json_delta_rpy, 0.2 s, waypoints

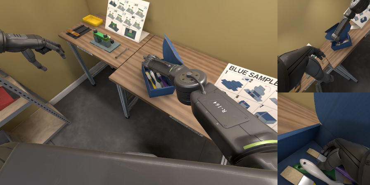R 669 -74 31, 14 8 -99, 47 -88 0, 28, tips 12 19 105, 20 59 105, 4 60 105, -8 34 55, -18 33 50. L 393 335 354, 13 -12 -98, -76 63 -18, 60, tips 12 -3 105, 20 -75 106, 5 -76 106, -8 -34 55, -18 -33 50. Base. Head 6 57. Camera 123 10 626, 53 5 -84, 10 -99 0

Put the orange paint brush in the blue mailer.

{"right": {"position": {"x": -2.5, "y": 7.7, "z": 43.6}, "rotation": {"roll": 0.1, "pitch": 0.0, "yaw": 0.0}, "grip": 0.34, "thumb": {"thumb_x": 0.2, "thumb_y": 0.1, "thumb_z": 0.0}, "index": {"index_x": 0.0, "index_y": 0.1, "index_z": 0.0}, "middle": {"middle_x": 0.8, "middle_y": -1.2, "middle_z": 0.0}, "ring": {"ring_x": 0.0, "ring_y": -1.0, "ring_z": 0.7}, "little": {"little_x": 0.4, "little_y": -0.1, "little_z": -0.8}}, "left": {"position": {"x": 0.2, "y": -0.2, "z": 0.0}, "thumb": {"thumb_x": 0.1, "thumb_y": -0.6, "thumb_z": -0.3}, "index": {"index_x": 0.0, "index_y": -0.2, "index_z": 0.0}, "middle": {"middle_x": 0.0, "middle_y": -0.2, "middle_z": 0.0}, "ring": {"ring_x": 0.0, "ring_y": 0.1, "ring_z": -0.5}, "little": {"little_x": 0.1, "little_y": 0.0, "little_z": -0.5}}, "base": {"forward": 0.1, "left": -0.1, "turn_left": 0.0}}
